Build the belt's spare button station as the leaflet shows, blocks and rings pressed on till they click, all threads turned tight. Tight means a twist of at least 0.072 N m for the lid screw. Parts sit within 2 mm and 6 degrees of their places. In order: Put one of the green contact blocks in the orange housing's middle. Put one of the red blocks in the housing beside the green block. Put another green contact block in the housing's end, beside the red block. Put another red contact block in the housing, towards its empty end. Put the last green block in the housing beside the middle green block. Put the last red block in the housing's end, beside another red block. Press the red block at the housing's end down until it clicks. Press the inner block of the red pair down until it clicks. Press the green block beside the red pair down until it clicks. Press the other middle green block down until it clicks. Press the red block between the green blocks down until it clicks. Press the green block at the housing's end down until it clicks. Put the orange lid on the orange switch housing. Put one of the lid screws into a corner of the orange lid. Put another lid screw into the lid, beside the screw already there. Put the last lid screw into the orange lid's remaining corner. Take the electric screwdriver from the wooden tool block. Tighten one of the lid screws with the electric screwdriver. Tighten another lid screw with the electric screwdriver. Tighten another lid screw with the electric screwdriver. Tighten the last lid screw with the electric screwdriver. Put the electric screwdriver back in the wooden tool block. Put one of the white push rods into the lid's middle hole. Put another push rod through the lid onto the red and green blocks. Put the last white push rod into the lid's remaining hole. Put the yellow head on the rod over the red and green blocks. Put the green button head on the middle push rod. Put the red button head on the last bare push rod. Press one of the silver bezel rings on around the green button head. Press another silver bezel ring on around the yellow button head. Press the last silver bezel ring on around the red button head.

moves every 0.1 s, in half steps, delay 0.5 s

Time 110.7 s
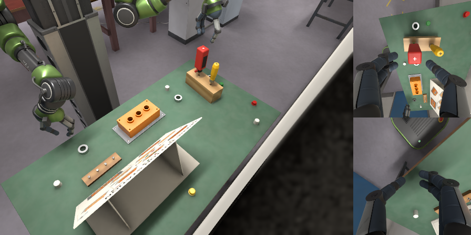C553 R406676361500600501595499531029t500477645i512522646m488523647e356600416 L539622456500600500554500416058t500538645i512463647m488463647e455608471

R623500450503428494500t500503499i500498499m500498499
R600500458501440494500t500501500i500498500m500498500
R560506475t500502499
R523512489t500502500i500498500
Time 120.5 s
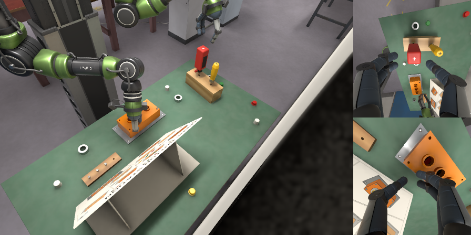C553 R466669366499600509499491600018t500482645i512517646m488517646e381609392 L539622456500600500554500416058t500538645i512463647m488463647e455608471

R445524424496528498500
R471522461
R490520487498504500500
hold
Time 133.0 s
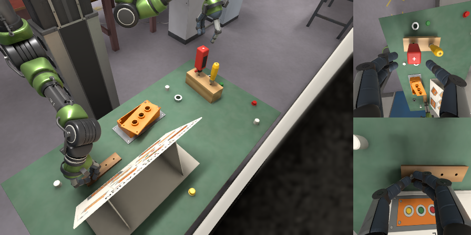C553 R432684322504600505559493580003t500490644i512510646m488509645e384609396 L539622456500600500554500416058t500538645i512463647m488463647e455608471

R516450555500480500500
R529470595500464500500
R541474630500450500500
R548468652502442500500
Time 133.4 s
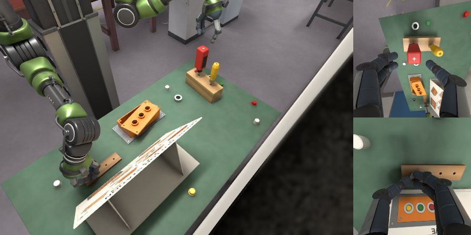C553 R432679323504600505559493581003t500490644i512510646m488509645e383609397 L540622456500600500554500416058t500538645i512463647m488463647e455608471

R550462655502440500500
R550464653502442500500
R549466651502442500500
R547466650502444500500
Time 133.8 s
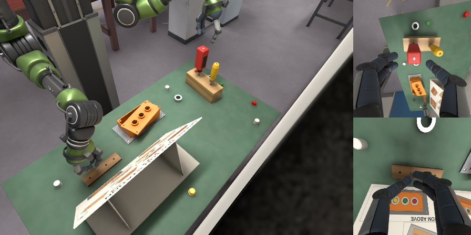C553 R438673339503600506540494591003t500490644i512510646m488509645e375607402 L539622456500600500554500416058t500538645i512463647m488463647e455608471

R541470630504450500500
R530480601504462500500
R517502558504478500500
R507520523
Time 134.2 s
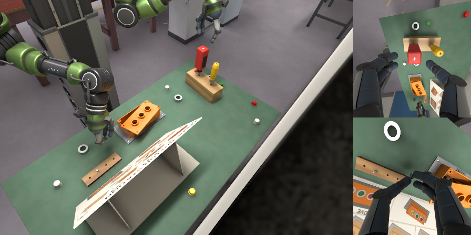C553 R445668362500600506511494599003t500490644i512510646m488509645e364605397 L539622456500600500554500416058t500538645i512463647m488463647e455608471

R500522504502498498500
hold
hold
hold
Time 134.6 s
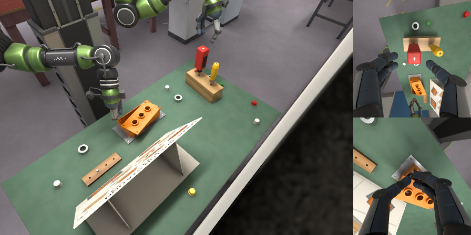C553 R451664381498600506486493599003t500490644i512510646m488509645e364605390 L540622456500600500554500416058t500538645i512463647m488463647e455608471

hold
hold
hold
R498488500 L493500495500506500500t500509500i500492500m500492500
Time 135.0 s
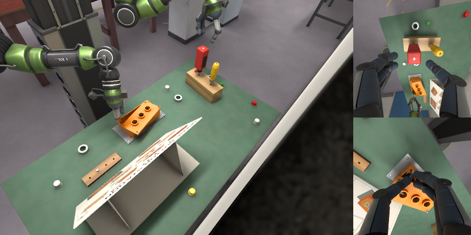C553 R452667381499600507485493599003t500490644i512510646m488509645e363605390 L539622456500600500554500416058t500538645i512463647m488463647e455608471

R498478500 L484502484500516500500t500516500i500484500m500484500
R496472500 L458510452502546500500
R486476500498502500500 L431520421502576500500
R452490499492506501500 L408532398502600498500
R419502499488510499500 L397540391500612498500
R419508497488510499500 L393548393500616496500
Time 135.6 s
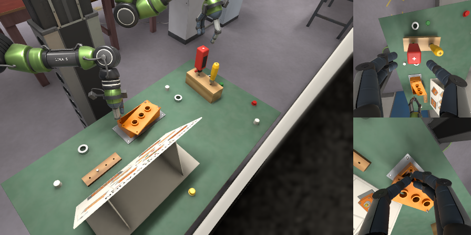C553 R452665381499600507485493599003t500490644i512510646m488509645e363605390 L539622455500600500551500414071t500545646i512456647m488456647e455608472

R443504498492508499500 L394552399499614494500
R474500499 L396558403499612494500
L401562405499612494500
L403568404500612496500
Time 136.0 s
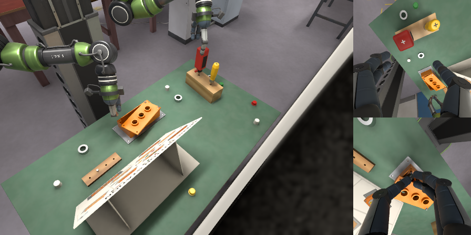C553 R445663381499600504488496599003t500490644i512510646m488509645e358604388 L526627440501600502502502400089t500554645i512447647m488447647e449608475

R500500502 L403570404500612496500
L400572403502612496500
L398570403502612498500
L398572401500612496500
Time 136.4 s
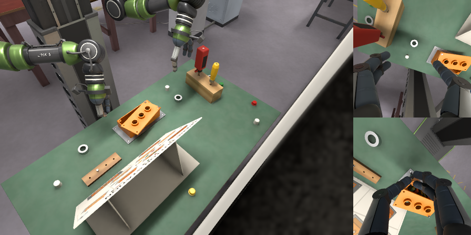C553 R438663381500600500492500600003t500490644i512510646m488509645e352601386 L508636422506600501439504421089t500554645i512447647m488447647e448607482

L412562415498594496500
L442540446498558498500
L473518479498526500500
hold
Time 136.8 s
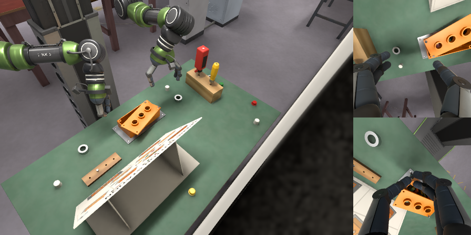C553 R438663381500600500492500600003t500490644i512510646m488509645e352601386 L492649406509600497403508476089t500554645i512447647m488447647e457608482

L498500502
hold
Ri500498499
R496498500500498500500 L500500500498504498500
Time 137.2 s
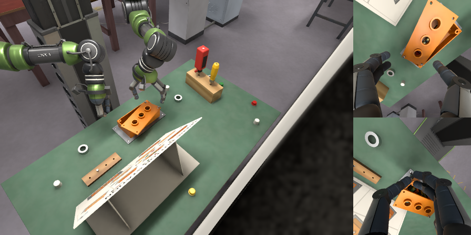C553 R438664380500600500492500600003t500490644i512510646m488509645e352601386 L480657394509599493402510517089t500554645i512447647m488447647e463609476

R492494501498496498500 L498500498496510496500
R474482501496488496500i500498500 L496504496486532485500
R448464504493476493500 L491510493473564471500
R424446505489464489500 L485512490465592462500
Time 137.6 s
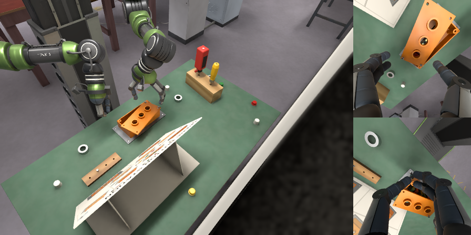C553 R438663381500600500492500600003t500490644i512510646m488509645e352601386 L480657394508599493402509518089t500554645i512447647m488447647e463609476

R406436507485458488500 L481508490465606460500
R418442503487462489500 L481506490474612463500
R448462500491474493500 L483506494482614468500
R478482499 L489506493490614469500
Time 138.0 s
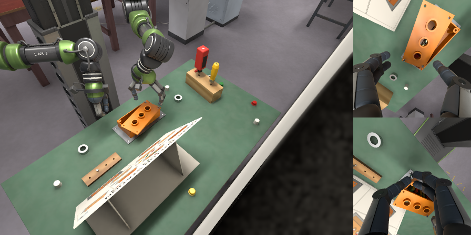C553 R434661381502600498485502599003t500490645i512510646m488509645e346599383 L480658393513598484407518533089t500554645i512447647m488447647e462609478

R496494500498496500500 L493506495497614472500
L498506496501614472500
L497504494505614469500
L495502491506612467500
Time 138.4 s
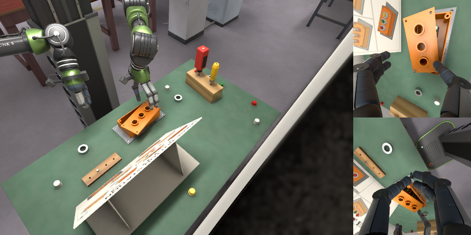C553 R421651381509599492464511593003t500490645i512510646m488509645e334586362 L477659391515589457452545575089t500554645i512447647m488447647e462608486

L492500487508612465500
L490502485510612465500
L488502485512612464500
L486504485516610464500
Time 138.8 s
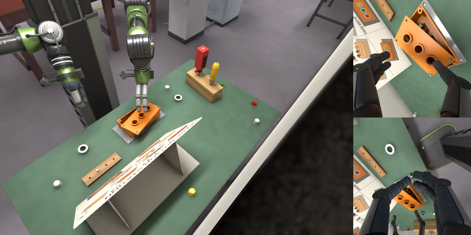C553 R420650381509599491463512592003t500490645i512510646m488509645e334585360 L476660389498587451517548586089t500554645i512447647m488447647e462608487

L484506486518610462500
L482510486518608462500
L480512486520610460500
L482510486520606460500
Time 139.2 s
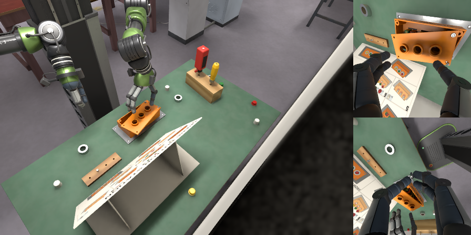C553 R420651381509599491463512592003t500490645i512510646m488509645e334585360 L473660386486592464581532549089t500554645i512447647m488447647e464608484

L486502483519602458500
L492504485514580464500
Ri500497499 L497510492
L500516500
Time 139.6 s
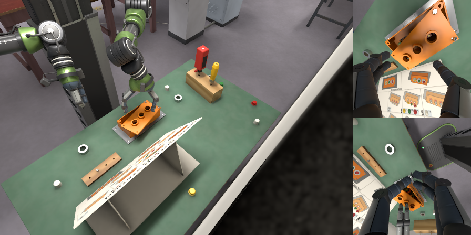C553 R420651381509599491463512592003t500490645i512510646m488509645e334585360 L471662384489598481599510498089t500554645i512447647m488447647e465608481

L500512504500502500500
Ri500498499
L500500502
hold
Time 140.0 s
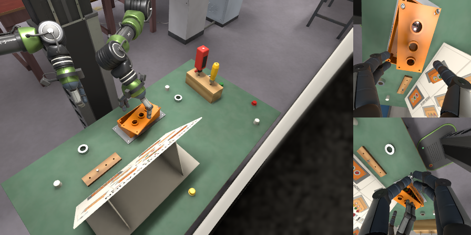C553 R420651381509599491463512592003t500490645i512510646m488509645e334585360 L469663382504600493586492450089t500554645i512447647m488447647e466609480

hold
hold
hold
hold
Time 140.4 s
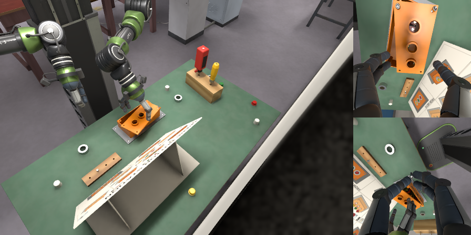C553 R420651381509599491463512592003t500490645i512510646m488509645e334585360 L469665382505600493586492449089t500554645i512447647m488447647e466608480

hold
hold
R502500504
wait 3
L502508502
L502520502500498498500
L502538502
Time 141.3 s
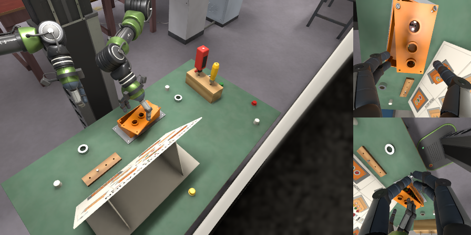C553 R420651381509599491463512592003t500490645i512510646m488509645e335585360 L469665382504600493586493449089t500554645i512447647m488447647e466608480

L502552502
L502548502500500498500
L502534502
L500516502
hold
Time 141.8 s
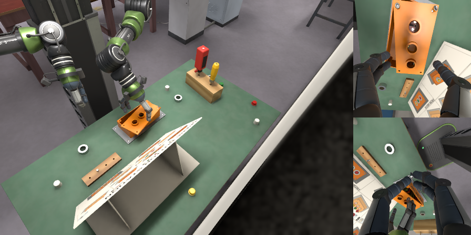C553 R420651381509599491463512592003t500490645i512510646m488509645e335585360 L470667382505600493586492450089t500554645i512447647m488447647e466609479

hold
L500500502
Lt500495500i500505500m500505500
hold
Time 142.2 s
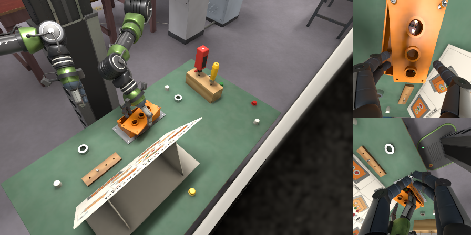C553 R420651381509599491463512592003t500490645i512510646m488509645e335585360 L470674382506600493586491450089t500554645i512447647m488447647e466609479

Lt500495500m500505500
Lt500495500i500505500m500505500
Lt500498500i500501500m500501500
Lt500494500i500504500m500504500
Lt500489500i500508500m500508500
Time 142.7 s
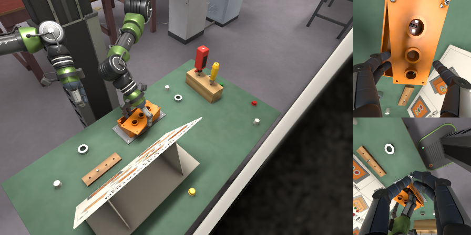C553 R420651381509599491463512592003t500490645i512510646m488509645e335585360 L470675382506600493586491450081t500550645i512451647m488451647e466609479

Lt500488500i500509500m500509500
Lt500487500i500510500m500511500
Li500511500
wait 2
L498498500504500504500
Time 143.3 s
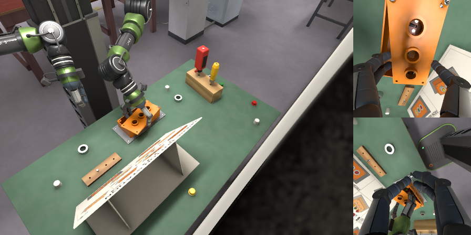C553 R420651381509599491463512592003t500490645i512510646m488509645e335585360 L470675382506600493586491450079t500548645i512451647m488451647e466609479

L498496500507500505500
L496496498511500509500
L496494498511502509500
L498494496512500513500
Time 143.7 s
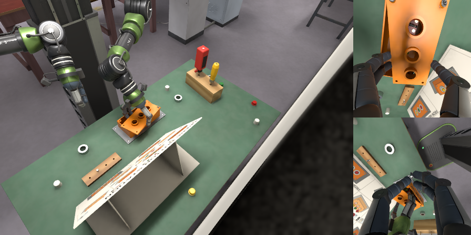C553 R420651381509599491463512592003t500490645i512510646m488509645e335585360 L470675382506600493586491450079t500548645i512451647m488451647e466609479

L502492500512500515500
L506492499510500515500
L504490500508500513500
hold
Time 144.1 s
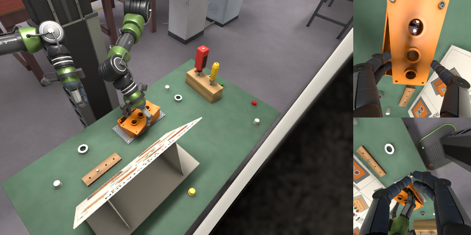C553 R420651381509599491463512592003t500490645i512510646m488509645e335585360 L469674381502600498586497450079t500548645i512451647m488451647e465609476

L500496502502502504500
L497498506500506500500
L495498511500512500500
L491498513500516500500
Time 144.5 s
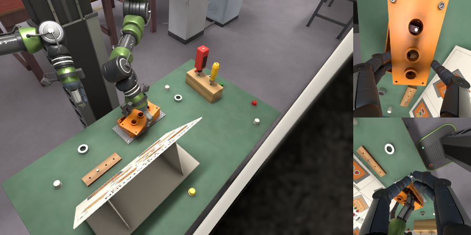C553 R420651381509599491463512592003t500490645i512510646m488509645e335585360 L469673381493600504586508450079t500548645i512452647m488451647e465609473

L490498515500518500500
L490498515500520500500
L490500517500522500500
L492500517500520500500
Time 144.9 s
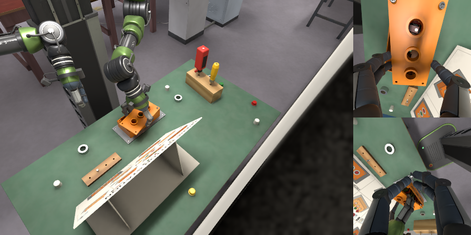C553 R420651381509599491463512592003t500490645i512510646m488509645e335585360 L469673382492600505584510447079t500548645i512452647m488451647e465609474

L492498515500518500500
hold
hold
hold
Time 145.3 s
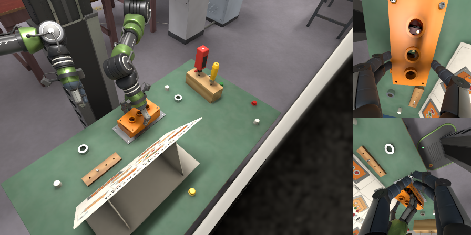C553 R420651381509599491463512592003t500490645i512510646m488509645e335585360 L467673384493600507578510438079t500548645i512452647m488452647e465609477

L500500502
hold
hold
hold
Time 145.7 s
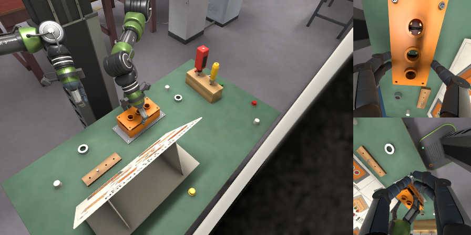C553 R420651381509599491463512592003t500490645i512510646m488509645e335585360 L466673386493600507572510432079t500548645i512452647m488452647e465609479

L500500502500500498500
L498502502502500496500
L498504502501502494500
L498506502503502494500
L500504502499500494500
L498504502497500494500
L498504502495500494500
L498504502495500494500
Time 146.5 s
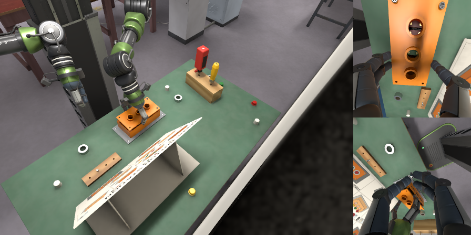C553 R420651381509599491463512592003t500490645i512510646m488509645e335585360 L466673386495600508573509432079t500548645i512452647m488452647e465609479

hold
hold
hold
hold
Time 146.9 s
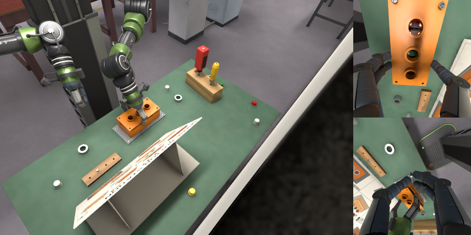C553 R420651381509599491463512592003t500490645i512510646m488509645e335585360 L466674386498600507572506431079t500548645i512452647m488452647e465609479

hold
hold
hold
hold
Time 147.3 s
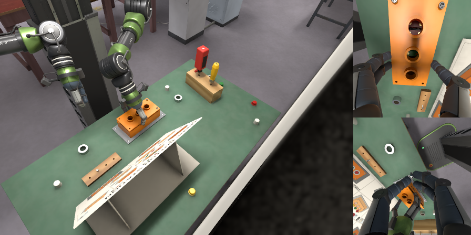C553 R420651381509599491463512592003t500490645i512510646m488509645e335585360 L466675386500600506573504431079t500548645i512452647m488451647e466609479

hold
hold
hold
hold
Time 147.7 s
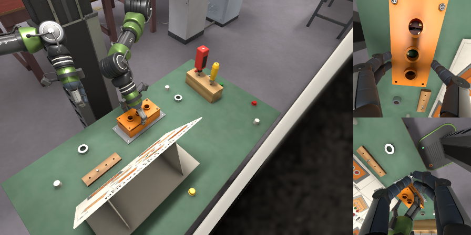C553 R420651381509599491463512592003t500490645i512510646m488509645e335585360 L466675386501600505572503431079t500547645i512451647m488451647e466608480

L500504500498498500500
R500498500 L500504500496496498500
L500506500494496497500
L500506500494496497500
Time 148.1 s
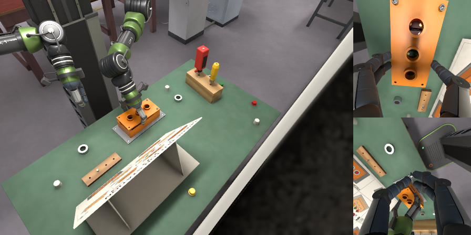C553 R420651381509599491463512592003t500490645i512510646m488509645e335585360 L466674386501600505572503431079t500547645i512451647m488451647e466608480

hold
hold
hold
hold
